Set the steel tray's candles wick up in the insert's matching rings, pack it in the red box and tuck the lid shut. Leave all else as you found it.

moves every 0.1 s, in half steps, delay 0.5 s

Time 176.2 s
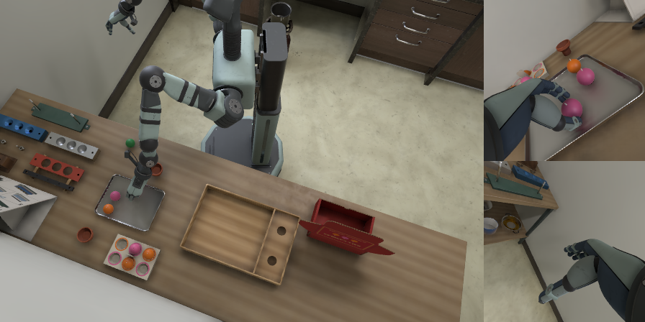C565 R376787535500600500400500498081t513490603i518589604m503590605r489590602e454729577 L399828366472596509531500595037t513486605i520437605m505437606r491466555e434734433

L502448498t501488498i499506499m499507498r500500497
L503426492m500508498
L501420480498498502500r500500498
L495434451498494502500r500500498
L490460424500490500500
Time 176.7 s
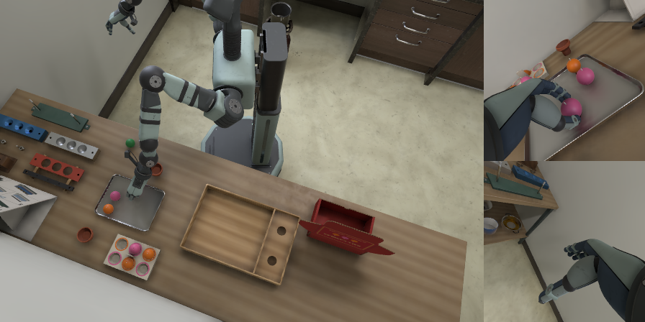C565 R376787535500600500400500498081t513490603i518589604m503590605r489590602e454729577 L399828366472596510531500595033t513485604i520439605m506438606r491466554e434734433

L487484405502486500500t500488498r500500498
L488496397500484500500e481526431
L488498395500484500500r500499498
L487498399500486500500
L487496399498484502500
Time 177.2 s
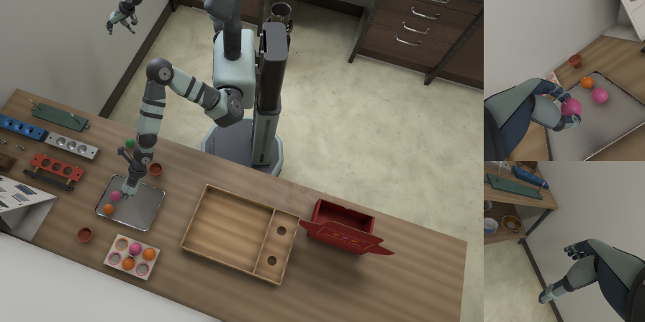C565 R376787535500600500400500498081t513490603i518589604m503590605r489590602e454729577 L398811357471595508528501596032t513484604i520440605m506439606r491466550e441725429

L487498401498484502500
L487500399500484500500r500499499
L487500399500486500500
L487498403500486502500
L488500412498486502500
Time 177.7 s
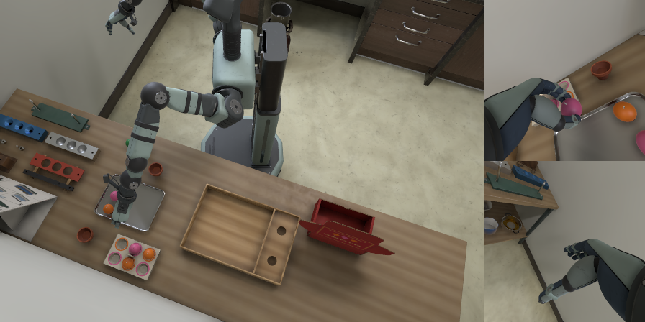C565 R376787535500600500400500498081t513490603i518589604m503590605r489590602e454729577 L394810329471596504514500599032t513485604i520440605m506439606r491465548e438731410

L492510436498490502500
L496520467
L499514490498498500500
L500504500
hold
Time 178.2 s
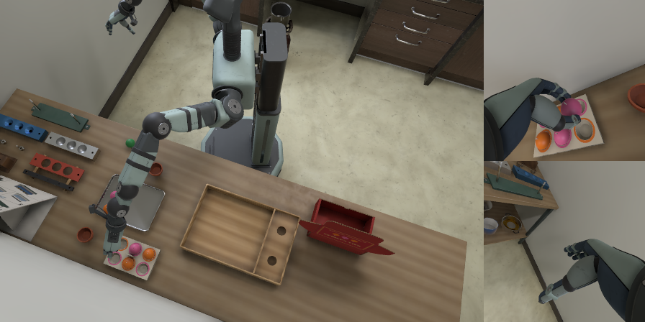C565 R376787534500600500400500498081t513490603i518589604m503590605r489590602e454729577 L391811303471596500500500600032t513485604i520440605m506439606r491464547e440744389

L502498502500500502500
hold
hold
hold
hold
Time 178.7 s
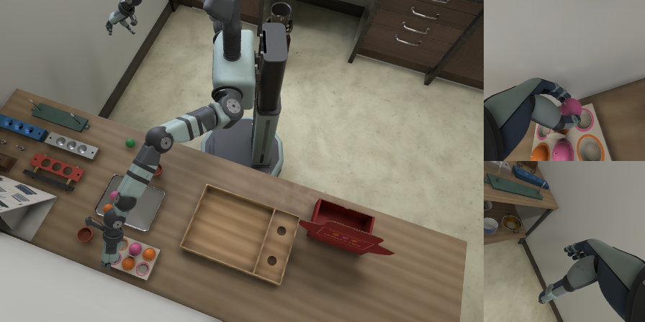C565 R376787534500600500400500498081t513490603i518589604m503590605r489590602e454729577 L390814299471596499498501600032t513485604i520440605m506439606r491464547e440750385

L501494504
L501494506
hold
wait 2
L503520505
L505542505
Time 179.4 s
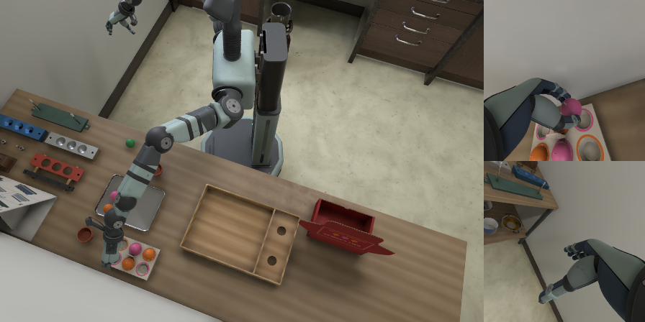C565 R376787534500600500400500498081t513490603i518589604m503590605r489590602e454729577 L390814299470595499498500600032t513485604i520440605m506439606r491464547e440750384

L505556505
L502554502
L502544502
L502530502
L504514503
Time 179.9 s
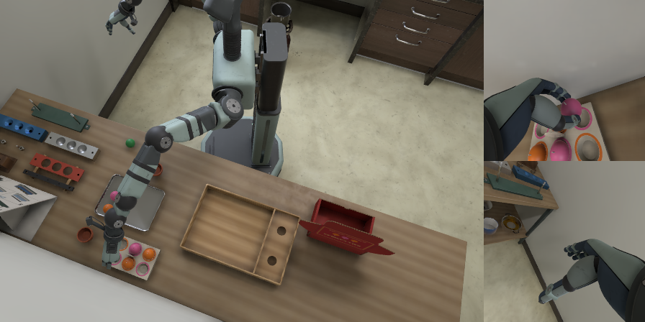C565 R376787534500600500400500498081t513490603i518589604m503590605r489590602e454729577 L390818299470595499498500600032t513485604i520440605m506439606r491464547e439751385

hold
hold
hold
L502502502t501491499i500504499m499506498r500499500
Lt500497500i500501500m500502500r500499500
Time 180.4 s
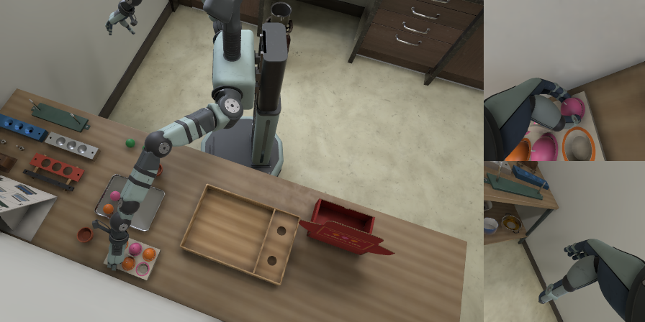C565 R376787534500600500400500498081t513490603i518589604m503590605r489590602e454729577 L390828299470595499498501600032t513485604i520440605m506439605r491464547e438757384

Lt500501500i500499500m500499500r500501500
L504496503r500501500
L502472502i500499500m500499500
L501442504t500501500i500499500m500499500e501474510
L499418510500504498500t500503500i500496500m500496500r500500501
L497412522499512496500t500506500i500492500m500492500r500501504
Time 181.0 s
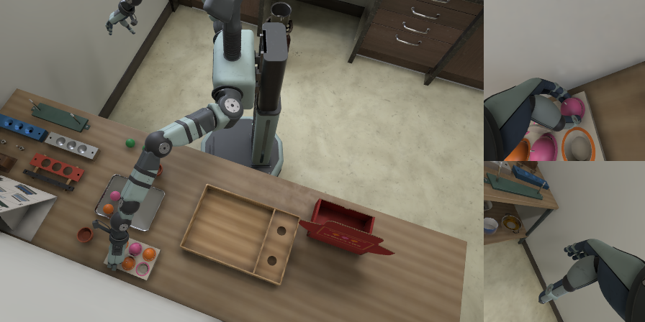C565 R376787535500600500400500498081t513490603i518589604m503590605r489590602e454729577 L390828299470595498498501600034t513485605i520440605m506439605r491464547e438757384

L488434545495528493500t500507500i500491500m500492500r500501504
L479466568493544489500t500504500r500501505
L473490583494552485500r500501504
L472498589492556485500r500500504
L474502589492556485500
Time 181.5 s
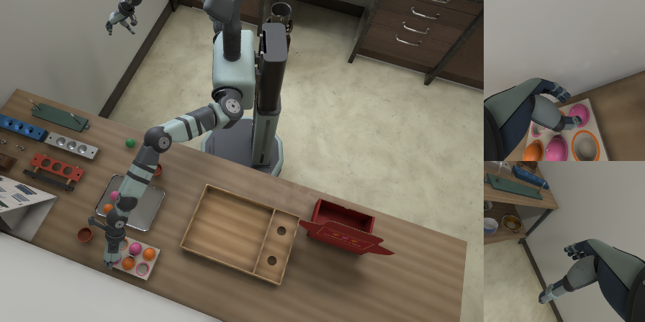C565 R376787534500600500400500498081t513490603i518589604m503590605r489590602e454729577 L390817300471596499500500600039t513488604i520436605m506435605r491465548e439752386

L474502589494556485500r500500501
L474502589494556485500
L474502585494554485500e484500540
L475502579494550487500
L478504570496542487500
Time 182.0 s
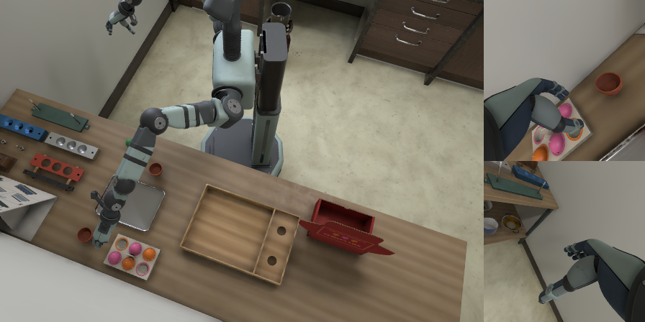C565 R376787534500600500400500498081t513490603i518589604m503590605r489590602e454729577 L383811319483598503541505591052t513493604i520429605m506429605r491466555e437741397

L488516547497528492500
L494526527499516496500
L501520510500508498500
hold
L502498500
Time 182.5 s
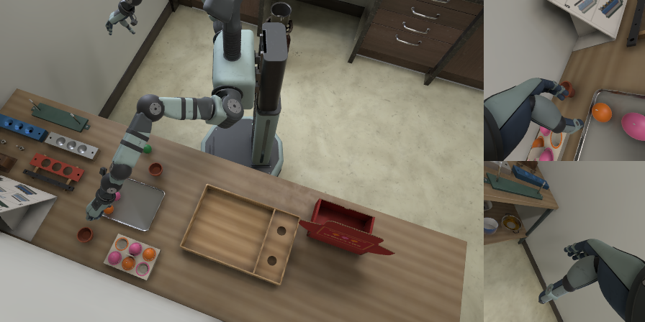C565 R376787535500600500400500498081t513490603i518589604m503590605r489590602e454729577 L376812343498600501581501559052t513493604i520429605m506429605r491466555e433739410

hold
hold
hold
L502500498
hold
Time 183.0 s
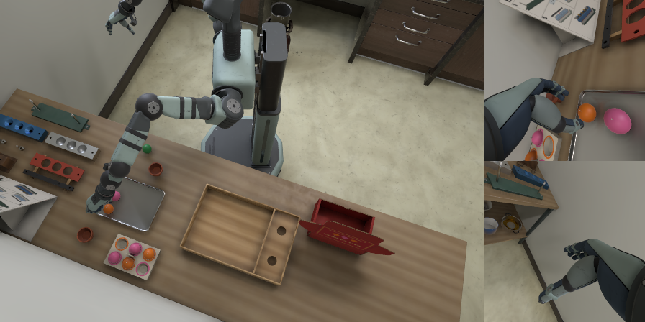C565 R376787535500600500400500498081t513490603i518589604m503590605r489590602e454729577 L375816346501600500585499552052t513493604i520429605m506429605r491466555e432741411

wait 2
L504516501
L506534501500500502500
L506546501
L504546503
L504538503
L504530503
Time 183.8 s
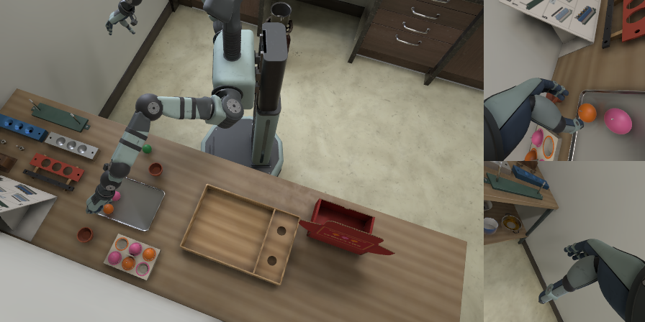C565 R376787535500600500400500498081t513490603i518589604m503590605r489590602e454729577 L375816346501600500585499552052t513493604i520429605m506429605r491466555e431742410

L502516500
hold
hold
hold
L502498502t500496500i500504500m500504500
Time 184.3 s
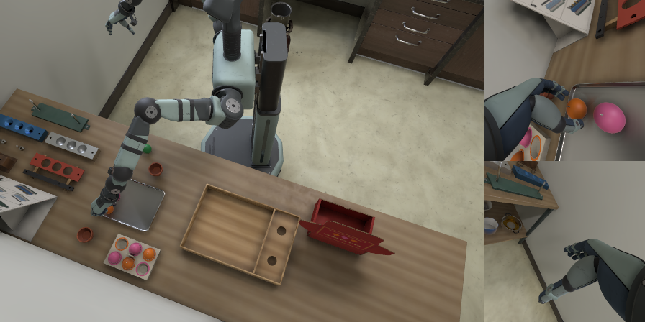C565 R376787534500600500400500498081t513490603i518589604m503590605r489590602e454729577 L376826346500600500585500552052t513493604i520429605m506429605r491466555e429746410

L502500502t500493500i500507500m500507500
Lt500490500i500510500m500510500
L502502500t500489500i500511500m500511500
Lt500489500i500511500m500511500
L504502501t500499500i500501500m499501500
L504502501t500494498i499501499m499501498r500500499
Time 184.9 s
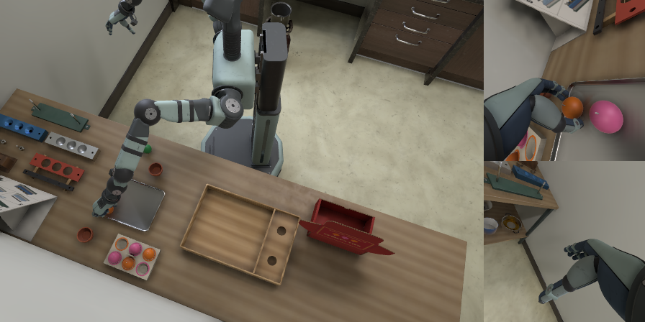C565 R376787535500600500400500498081t513490603i518589604m503590605r489590602e454729577 L376829346500600500585500552045t513490604i520432605m506432605r491466555e429747409

L504496501t501488497i499502498m499503497r500500497
L502472500i499504499
L502444500t501488498i499506499m500507498
L507420493t501489498i499507499r500500498e515466506
L515414482498502500500m500507499r500500498
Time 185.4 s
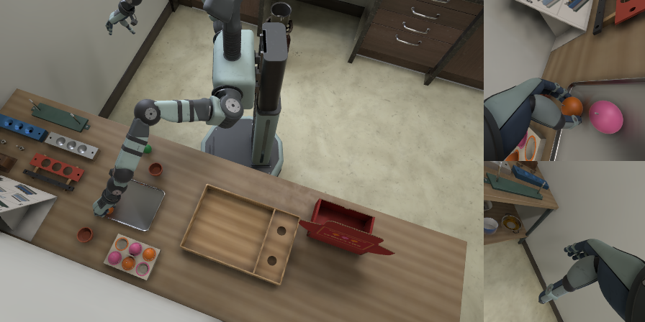C565 R376787535500600500400500498081t513490603i518589604m503590605r489590602e454729577 L376829346500600500585500552035t513486605i520439606m505439606r491466555e429748409

L529434453498506500500t500489498m500506499r500500498
L542464425500512500500
L551486408502514500500r500499498
L553496404502514500500
L553498408500514502500
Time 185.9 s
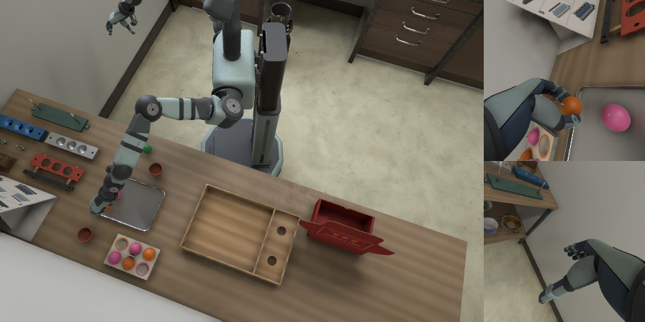C565 R376787535500600500400500498081t513490603i518589604m503590605r489590602e454729577 L377815344500600499586500552033t513484604i520438605m505438605r491466551e432741410

L550500414500512502500r500499498
L537512438500510502500
L521522466
L508516489
L502504498498500500500
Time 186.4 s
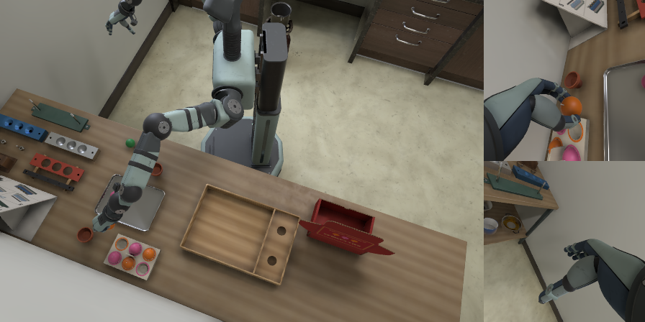C565 R376787534500600500400500498081t513490603i518589604m503590605r489590602e454729577 L388811324500600500590500543033t513484604i520438605m505438605r491465549e440741392

hold
hold
hold
hold
L501498504
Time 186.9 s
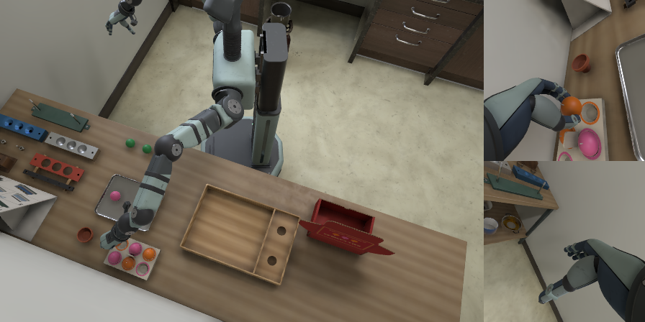C565 R376787534500600500400500498081t513490603i518589604m503590605r489590602e454729577 L394814312500600500593500537033t513484604i520438605m505438605r491465547e449749376

hold
hold
hold
L504520503
L503542505
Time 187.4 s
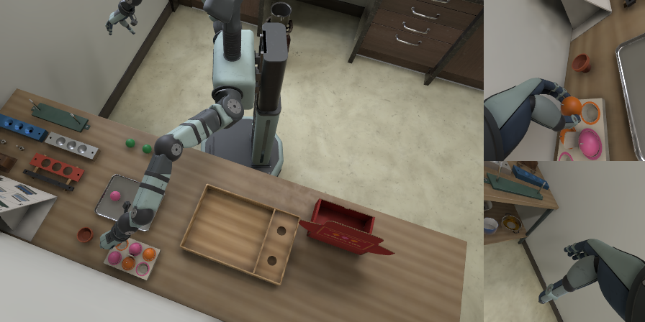C565 R376787534500600500400500498081t513490603i518589604m503590605r489590602e454729577 L394814312500600499593501537033t513484604i520438605m505438605r491465547e449749376

L503556505
L502556502
L502544500
L502530502
L504514503
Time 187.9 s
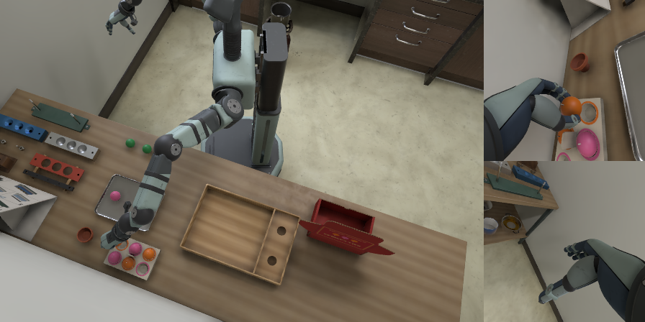C565 R376787534500600500400500498081t513490603i518589604m503590605r489590602e454729577 L394819313500600499593500537033t513484604i520438605m505438605r491465547e447751377

L504502503500500500500
hold
hold
L502500502t500492499i500504500m500505499r500499500
Lt500497500i500502500m500502500r500499500
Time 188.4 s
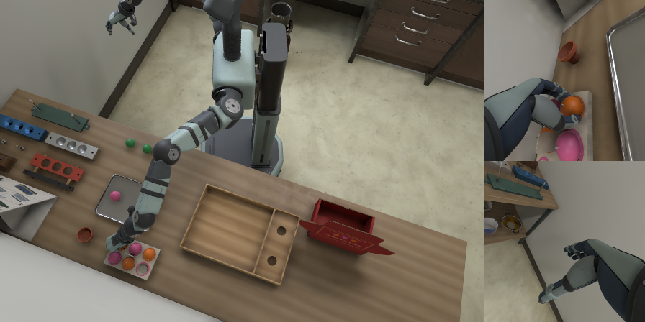C565 R376787534500600500400500498081t513490603i518589604m503590605r489590602e454729577 L394829313500600499593500537033t513484604i520438605m505438605r491465547e446756376

Lt500501500i500499500m500499500r500501500
L502496502r500501500
L502474502i500499500m500499500
L502448502t500501500i500499500m500499500
L501424506t500503500i500497500m500497500
L500418514502496502500t500506500i500493500m500493500r500501503
L491432535505484505500t500506500i500493500m500492500r500501504e484452546
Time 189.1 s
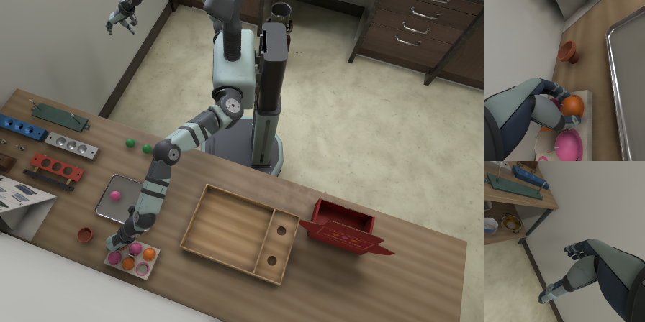C565 R376787534500600500400500498081t513490603i518589604m503590605r489590602e454729577 L394829313500600499593500537036t512486604i520437605m505437605r491465547e446756375

L484452560509472507500r500502505
L479476582511462510500i500497500r500501505
L477492594513456512500r500500504
L479502598513454512500
L479504596513454512500
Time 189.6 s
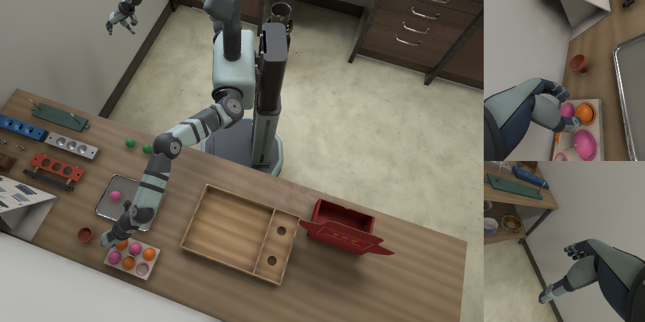C565 R376787534500600500400500498081t513490603i518589604m503590605r489590602e454729577 L394814314499600501592501539045t512490604i520432605m505432605r491465549e448748378

L479506596513454512500r500500501
L479504594513456512500
L481502582511462510500
L485506567509468507500e490504573
L490516545507478505500
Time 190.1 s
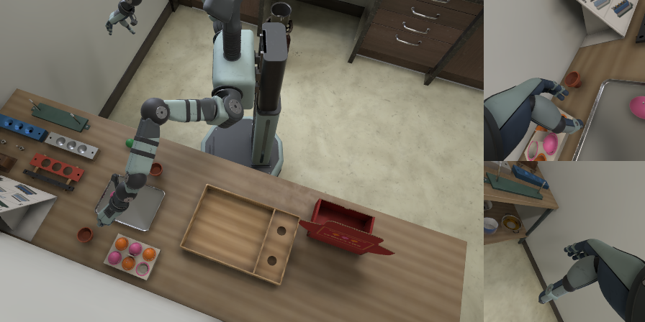C565 R376787535500600500400500498081t513490603i518589604m503590605r489590602e454729577 L387811339485598509568503573052t512493604i520428605m505428605r491466555e437734408

L495526524504488503500
L499520508
L502508502
hold
hold
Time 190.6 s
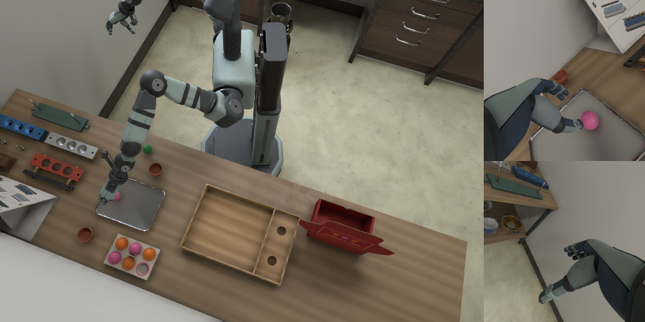C565 R376787535500600500400500498081t513490603i518589604m503590605r489590602e454729577 L382812358474596512543501590052t512493604i520428605m505428605r491466555e435731426

L502516500
L502536500
L502546500
L500544500500500502500
L502538500
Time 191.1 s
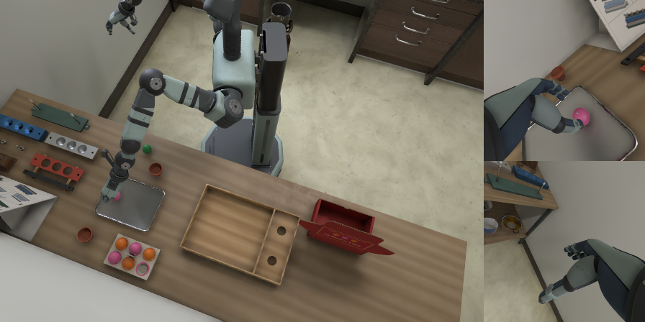C565 R376787535500600500400500498081t513490603i518589604m503590605r489590602e454729577 L381815360473596512540500592052t512493604i520428605m505428605r491466555e434733430

L502530500
L502516500
hold
hold
hold
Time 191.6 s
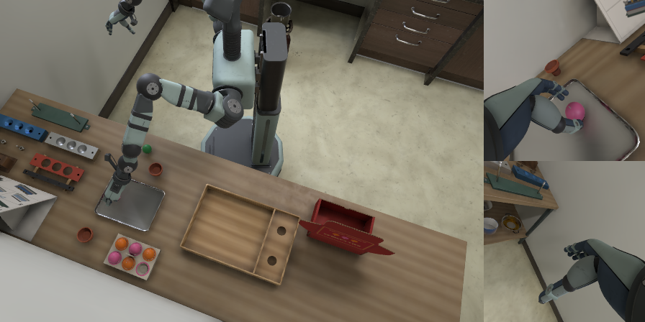C565 R376787535500600500400500498081t513490603i518589604m503590605r489590602e454729577 L381825360473595512540500592052t512493604i520428605m505428605r491466555e431738428

hold
L502500500
hold
L502498498
L502498498
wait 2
L502500500t500496500i500503500m500504500
Lt500492500i500507500m500507500
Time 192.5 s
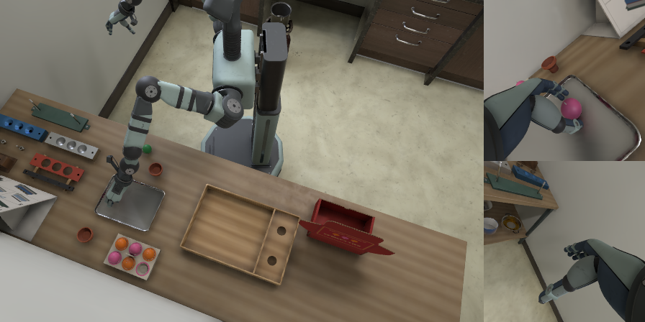C565 R376787535500600500400500498081t513490603i518589604m503590605r489590602e454729577 L381828360473595512540500592052t512493604i520428605m505428605r491466555e430740427

L502502500t500490500i500510500m500510500
L502502500t500489500i500511500m500511500
L502502500t500490500i500511500m500511500
Lt501500500i500501500m500501500
Lt501495499i499501499m500501498r500500499
L502496500t501489498i499502499m500503498r500500497
L502472500t500488498i499504499m500504498
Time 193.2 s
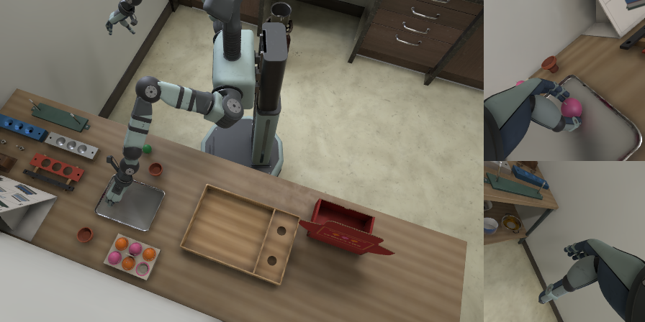C565 R376787535500600500400500498081t513490603i518589604m503590605r489590602e454729577 L381828360473595512540500592039t512486604i520435605m505435605r491466555e430740427

L502446498500498500500t500487498i499507499m500507499
L507424495r500500498e523464511
L512418484500494500500r500500498e523464507
L524436457500486500500m500507498r500500498
L538462430500476498500
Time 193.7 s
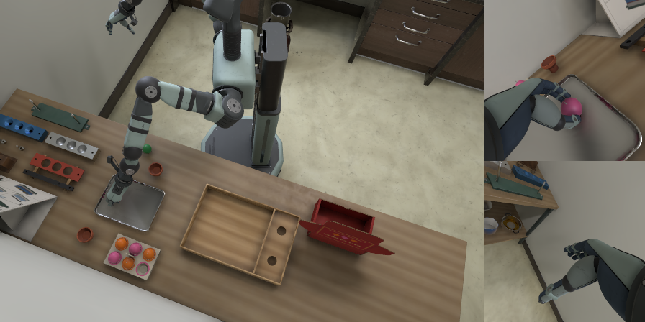C565 R376787535500600500400500498081t513490603i518589604m503590605r489590602e454729577 L381829360473595512540500592034t513484605i520438605m505438605r491466554e430740427

L546484413502472498500r500500498
L549494408500470500500
L551498408500470502500
L553498408500470500500i500506499m500506498r500499498
L551498408498470500500
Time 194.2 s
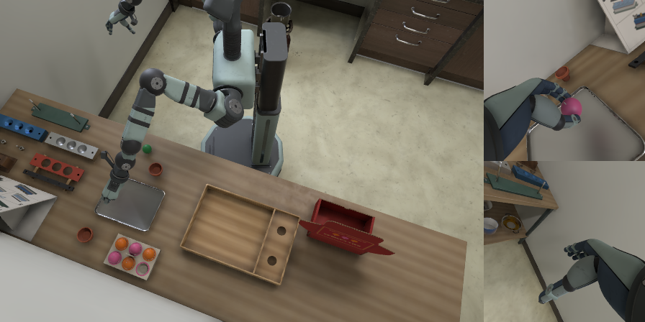C565 R376787535500600500400500498081t513490603i518589604m503590605r489590602e454729577 L383812356472595510535500594033t512484605i520439606m505438606r491466551e435732428

L549500410498470500500e499524445
L551498408500470500500e504526442
L551498410500470500500r500499499
L551498408498470502500
L549496410498470502500
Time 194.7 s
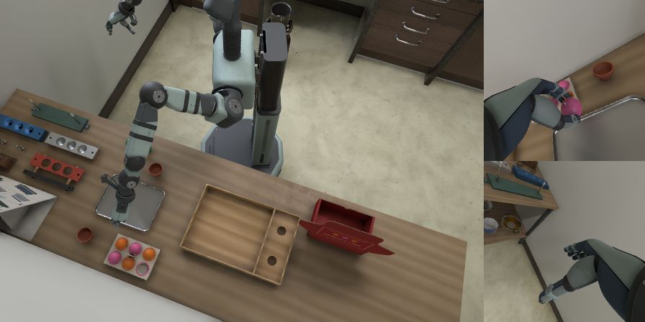C565 R376787535500600500400500498081t513490603i518589604m503590605r489590602e454729577 L397810330471596503507499600032t512484605i520439606m505439605r491466548e437733411

L546496415500472500500
L542500425500474500500
L531514448498482500500
L518524472498490500500
L507516491
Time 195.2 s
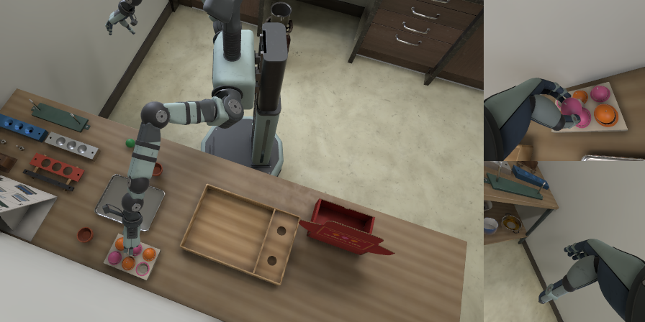C565 R376787534500600500400500498081t513490603i518589604m503590605r489590602e454730577 L408810307471596495482499598032t512484605i520439606m505439605r491465547e439737398

hold
hold
hold
hold
hold
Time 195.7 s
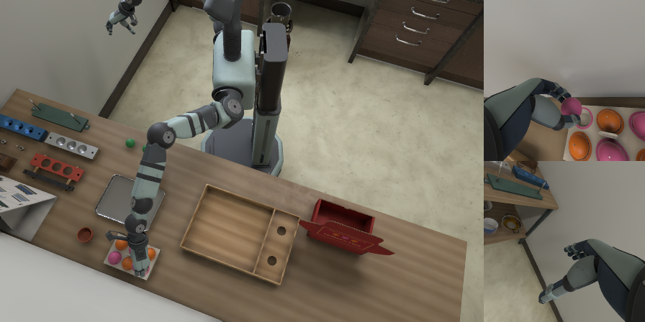C565 R376787534500600500400500498081t513490603i518589604m503590605r489590602e454730577 L417813290473596490463500593032t512484605i520439606m505439605r491464547e443745385

hold
L499498504
hold
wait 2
L504518503
L503540505
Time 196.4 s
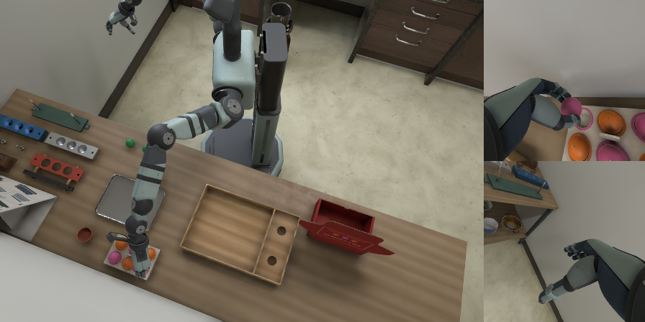C565 R376787534500600500400500498081t513490603i518589604m503590605r489590602e454730577 L417814290473596489463500593032t512484605i520439606m505439605r491464547e443745385

L504554503
L502552502
L502542502
L502530502
L504514503
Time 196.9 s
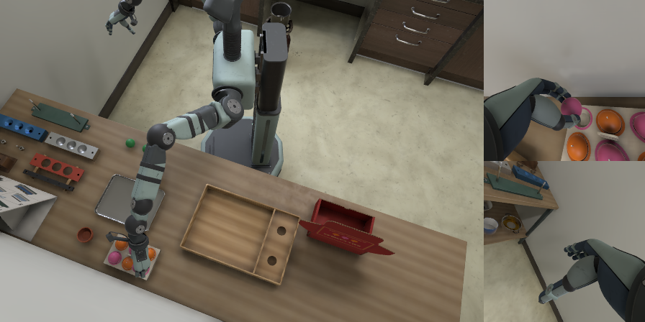C565 R376787534500600500400500498081t513490603i518589604m503590605r489590602e454730577 L417817290473596489463500593032t512484605i520439606m505439605r491464547e442748384

hold
hold
hold
L502500502t501494499i499503499m500503499
L500502502t500501500i500501500m500501500
